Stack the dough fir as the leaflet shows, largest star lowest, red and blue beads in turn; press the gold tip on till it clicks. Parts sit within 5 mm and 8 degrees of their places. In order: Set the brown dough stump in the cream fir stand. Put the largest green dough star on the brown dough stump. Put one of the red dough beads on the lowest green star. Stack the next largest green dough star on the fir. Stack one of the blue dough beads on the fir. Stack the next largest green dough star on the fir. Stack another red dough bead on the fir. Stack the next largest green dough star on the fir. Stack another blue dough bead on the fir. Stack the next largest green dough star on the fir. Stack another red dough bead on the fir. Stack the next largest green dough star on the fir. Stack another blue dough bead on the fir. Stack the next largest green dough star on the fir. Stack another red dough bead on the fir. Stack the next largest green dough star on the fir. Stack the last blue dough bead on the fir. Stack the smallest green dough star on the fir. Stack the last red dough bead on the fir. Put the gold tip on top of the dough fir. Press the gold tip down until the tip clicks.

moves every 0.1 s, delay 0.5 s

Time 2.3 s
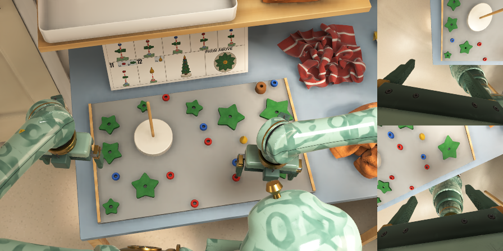C566 R547778338500600499600500493110e619714341 L438764341501600500600499493110e410687278

hold
R500496499e498487499 L500496499e503490500
R500489499e495465496 L500489499e508474501
R500480499e493451492 L500480499e510463501
R500475499e493449490 L500475499501500500500e510461501
R500474499e494453490 L500475499e508464501
R500477499e494459491 L500477500e506468502
R500481500e494464492 L500481500e505472504
R500489500e494473494 L500489500e503479505
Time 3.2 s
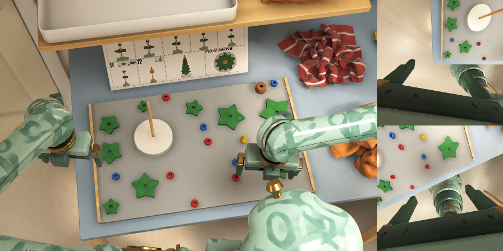C566 R547775338501600499600499493110e618707340 L438761341501600500600499493110e412682278

R500497500e495486497 L500496500500500500500e502490504
Re498496499
hold
R501498500 L501499500500500500500
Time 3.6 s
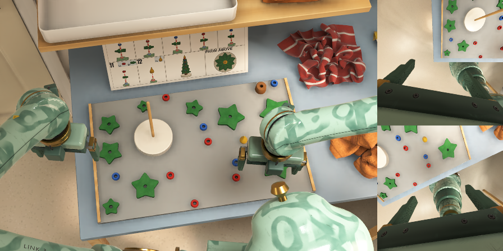C566 R547765338501600499600499492110e615686336 L438750341500600500600500493110e416666279

L501499499
R500499499500499500500
R497500497499498501500
R493500494499495503500e502507502
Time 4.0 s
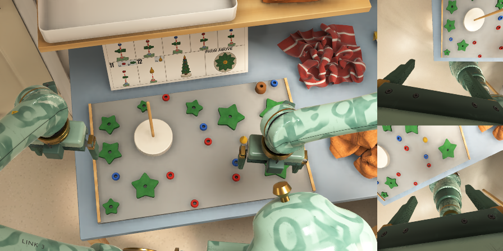C566 R547764338500600499600499492110e613679334 L438749341501600500600499493110e417661280

R490499490498492505500e504516504
R486499487497489506500e506521505
R482498485497486509500e506527505
R480496484498484511500e509531504
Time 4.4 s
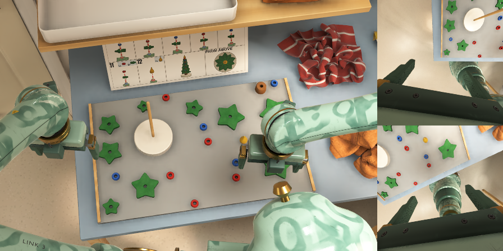C566 R547763338500600499600500493110e613679334 L438749341500600500600500493110e417661280

R479493485499483513500e510537503
R479490486500483515500e511543501
R481488489501484517500e513549498 L500500499
R483485495503484519500e514551494
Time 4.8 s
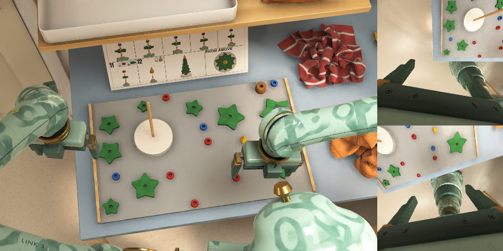C566 R541763334493600495599508507110e614685335 L438749341501600500600499493110e417660280

R488485501505486520500e515555489
R494484507507489520500e516556484
R502486514509492518500e516555479
R511490520512496516500e516555473
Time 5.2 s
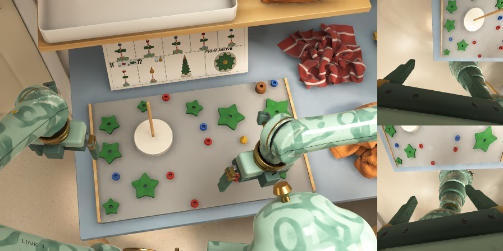C566 R532759328474596490591528531110e618700337 L438749341501600500600499493110e417661280

R520495526513499514500e517553468
R530501529514502511500e517549463
R540508530514505506500e517546458
R549515529514508502500e516541454
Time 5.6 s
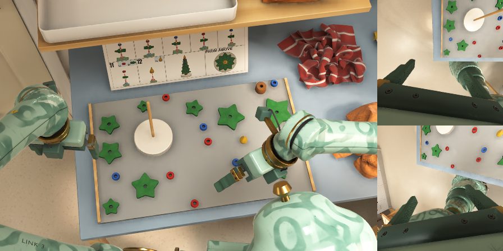C566 R528752329450586490572548551110e625723332 L438749341501600500600499493110e417661280

R556520526513509498500e515535452
R560524520512509494500e514529452
R564527514510509490500e514523453
R565528508508509488500e513517455
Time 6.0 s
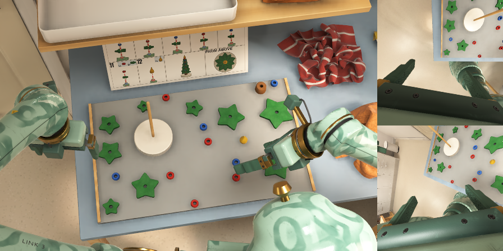C566 R538751340434575505561550561110e632745319 L438749341501600500600499493110e417661280

R564527502507508486500e512512457
R560524497505507485500e510508461
R555521493503506486500e509505466
R549517492502504487500e508503471
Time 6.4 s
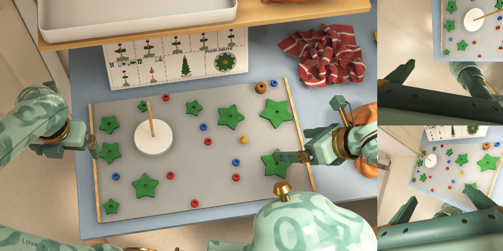C566 R562759350439574527570536562110e639760299 L438749341501600500600499493110e417661280

R540514492501503488500e506501477
R531510492500503490500e505499482
R522506493500502493500e504499488
R512503496500501496500e502500494
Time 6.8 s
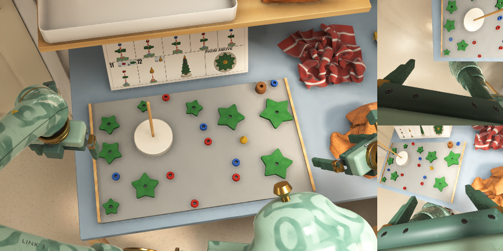C566 R588770351457581540582516556110e644766280 L438749341501600500600499493110e417661280

R505501499
R501500500
hold
hold
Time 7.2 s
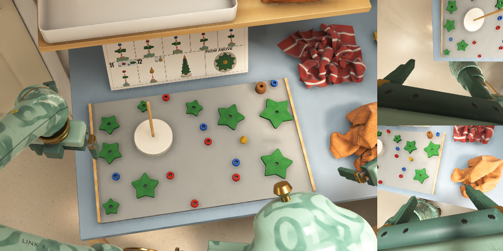C566 R604776348472586543585502552110e647766269 L438749341501600500600499493110e417661280

hold
L501501500500501500500
L502504499499502499500
L504509498499504498500e493512501
L507514497499507498500e488520501
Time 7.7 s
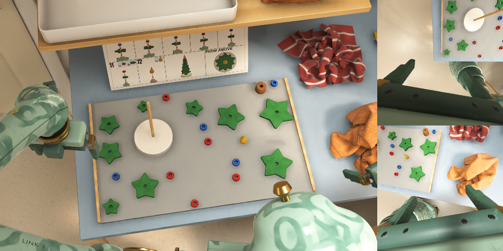C566 R606776347474587543586500552110e647766268 L438749341501600500600499493110e417661280

L510518497499509497500e486526502
L512521497500511496500e486531503
L515525497500513496500e484539502
L518527497501514495500e485544502
L521529497502515494500e487551501
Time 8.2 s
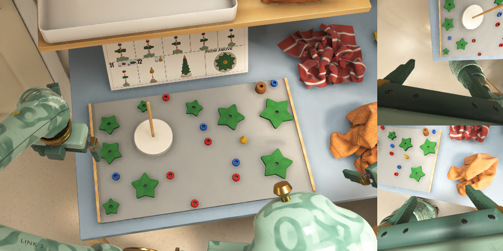C566 R606776348474587543586500552110e647766268 L440752341502600499599498489110e416663281

L525529498504515494500e489555498
L528529499506515494500
L529527501507514494500
L531525502508513494500e504567494
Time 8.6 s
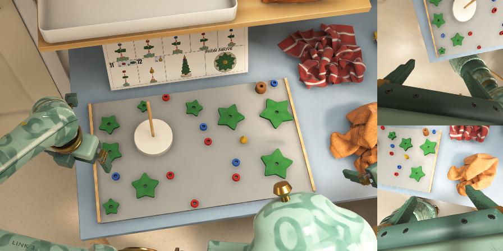C566 R606776348474587543586500552110e647766268 L445761339508600498595492471110e409677282

L532522505510511494500e510567492
L533520505510509494500e516565490
L532517505511507495500e521561488
L530514506511505496500e526559487
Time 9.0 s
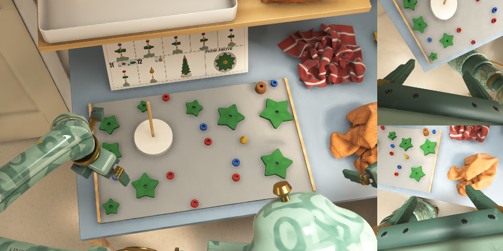C566 R606776348474587543586500552110e647766267 L456774339517599501585486450110e405700282

L527510506511503496500e531555486
L525507506510501497500e534550485
L521505505509499498500e535543485
L518504505508497498500e536538485
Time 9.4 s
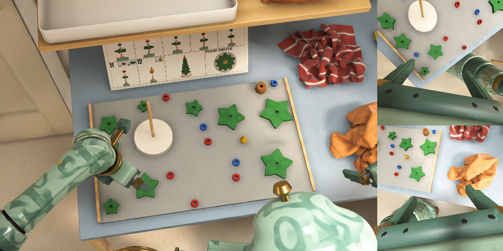C566 R606776348474587543586500552110e647766268 L470783341527596512575487435110e409728278

L514503504507496498500e534532486
L511503503505496499500e532526488
L509502502504497500500e528520490
L507501501503497500500e524515492
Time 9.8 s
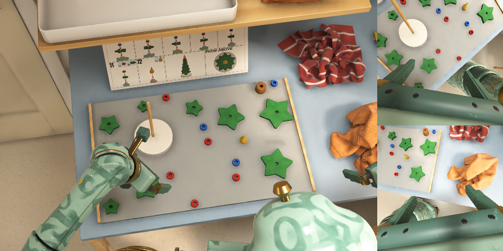C566 R606776348474587543586500552110e647766268 L481787343532591525572494431110e421752273

L504500501502497500500e519511494
L502500501e513507496
L501500500501499500500e506504498
Le502501499
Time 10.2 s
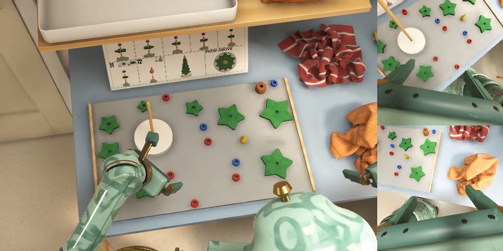C566 R606776348474587543586500552110e647767268 L486789345532588535576498434110e436766267

hold
hold
hold
B501502503
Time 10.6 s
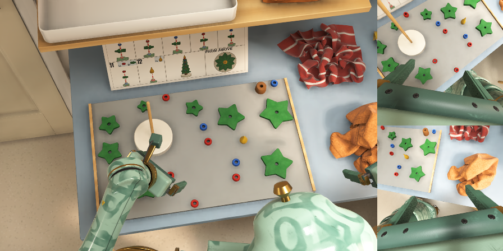C566 R606776348474587543586500552110e647766268 L488789346531587538577500437110e444771264

B506510513
B514521527
B520531540
B524539550
B524540552
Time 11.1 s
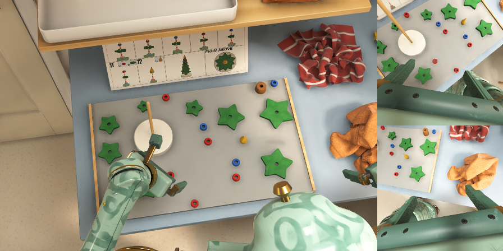C566 R606776348474587543586500552110e647766268 L488789346531587539578500437110e445771264

B522536547
B518529538
L502499499500500500500 B511518523
hold
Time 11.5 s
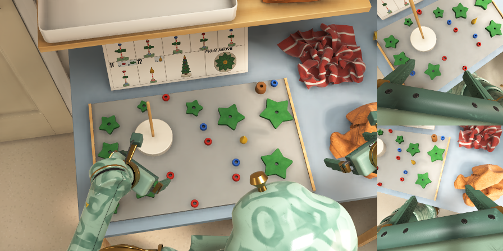C566 R591776358471586541582500558110e638766281 L474789347528587541582501443110e436771262

hold
hold
hold
hold
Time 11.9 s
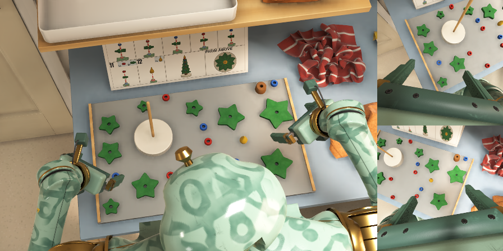C566 R561776374466587536573500568110e618766304 L446789347523587545589500455110e421771258

L500500500
hold
hold
hold
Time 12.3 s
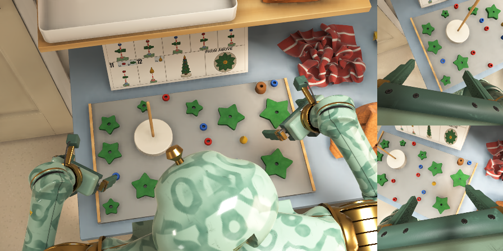C566 R558776375465586536572500569110e616766306 L444789346522587545590500456110e419771257

R499509511500500501460
R499519524501501503460
R497526534502501504460e474514502
R496530540504501503469e471514505
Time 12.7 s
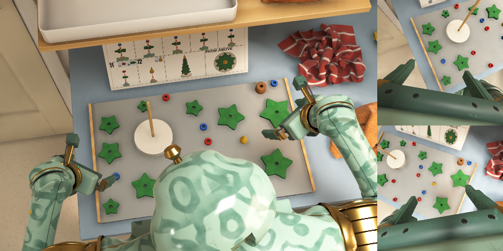C566 R558776375465587536572500569110e616766306 L444789347522587545590500456110e419771257

R496531542504502503500e472510508
R497532542504503503500e475507511
R497532543504503503500e477504514
R496532543505502503500e478502517
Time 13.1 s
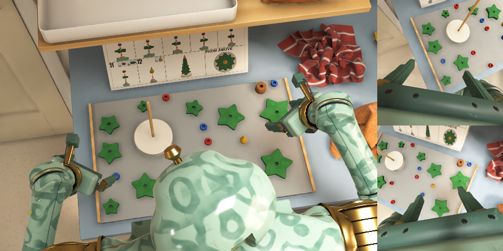C566 R558780380464586536572501569069e613768307 L443789347522587545590500456110e419771257

R496532543505503503500
R497532540505503502500
R497529534504503502500
R496524526503503502500
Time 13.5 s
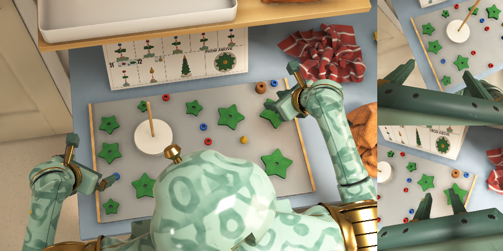C566 R556794398460582541574502567038e601773311 L443789347522587545590500456110e419771257

R497513514
hold
hold
hold
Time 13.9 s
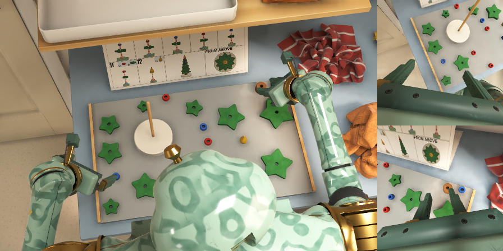C566 R554808416459578547576501565038e592772319 L443789347522587545590500456110e419771257

R500512501501494500500
R499524501501489500500
R500523500
R500515499500497500500
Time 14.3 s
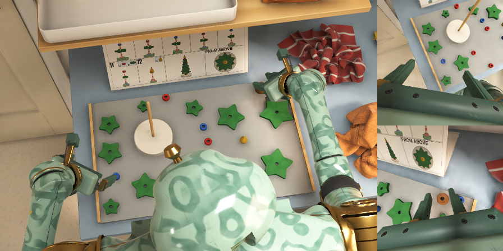C566 R553814424458576550578501563038e589771324 L443789347522587545590500456110e419771257

R500507499
hold
hold
R500500500500501500497
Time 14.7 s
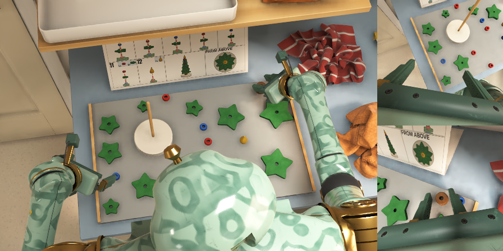C566 R553819424455576547573500569038e589770326 L443789347522587545590500456110e419771257

R500500500500500500496
R500500499500500500500
R501499500500500500497
hold
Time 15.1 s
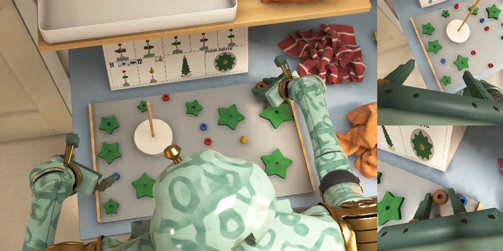C566 R553824424453576546571500571038e588769327 L443789347522587545590500456110e419771257

R500499500
hold
R500500499500500500497
R500500499500500500496
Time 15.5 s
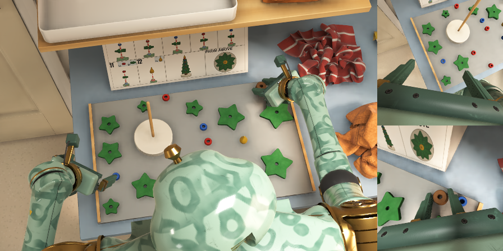C566 R553824424454576546571500570034e588769327 L443789347522587545590500456110e419771257

R500500500500500500509
R500499500500500500497
R500499500500500500496
R500500500500500500509
R500500500500500500497
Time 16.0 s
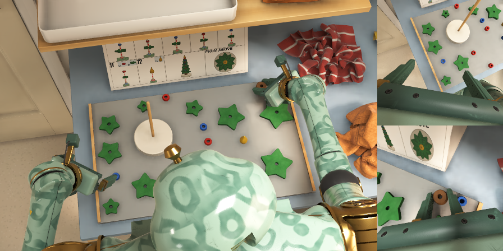C566 R553824424454576546571501570031e588769327 L443789347522587545590500456110e419771257

hold
R500499500500500500496
R500499500500500500509
hold
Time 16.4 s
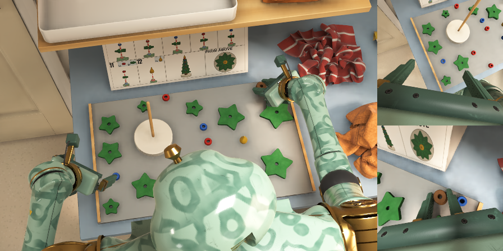C566 R553824424454576546571501570029e588769327 L443789347522587545590500456110e419771257

hold
hold
R500499499
R500493499
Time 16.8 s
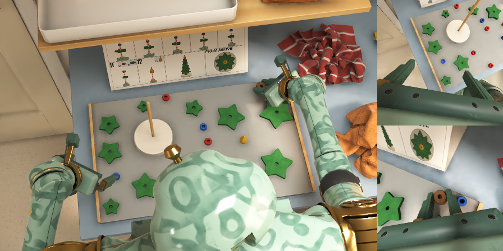C566 R553824424454576546571501570028e588769327 L443789347522587545590500456110e419771257

R499484499
R492473496500499500500
R483465492e499504493
R473464488500498500500e494505493
R465465484e490505494
R460467482500498500500e488505495
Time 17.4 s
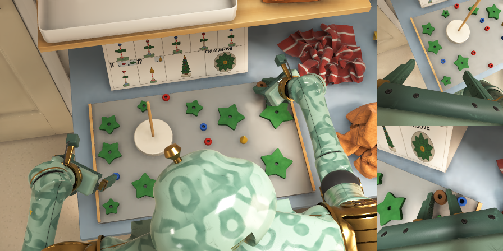C566 R553822424454576546571501570028e589769327 L443789347522587545590500456110e419771257

R458469481500497501500e485505497
R458471480e482504498
R457471479500498500500e480503499
R458471479500498500500e478501500
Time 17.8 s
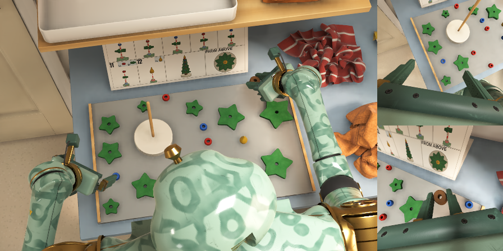C566 R544807419453576545569500572028e589771324 L443789347522587545590500456110e419771257

R459471479
R459470478500498500500
R459470478500498500500
R460469478500498500500
